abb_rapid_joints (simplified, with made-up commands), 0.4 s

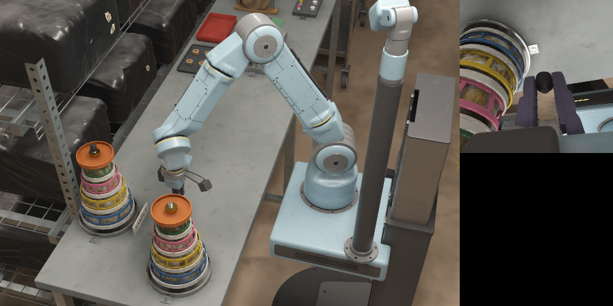R joints -15 25 22 117 -26 47 34, 428 233 166, 0 0 -100, -1 -100 0, 17. Torso joints 515. Base. Camera -85 1289 1382, 24 -70 -68, -95 -30 -3
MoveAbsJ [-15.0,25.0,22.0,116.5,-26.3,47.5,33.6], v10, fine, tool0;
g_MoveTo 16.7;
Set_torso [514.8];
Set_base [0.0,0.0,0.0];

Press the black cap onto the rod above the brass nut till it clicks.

MoveAbsJ [-14.5,19.2,26.4,107.0,-27.9,65.7,27.7], v300, fine, tool0;
g_MoveTo 0.4;
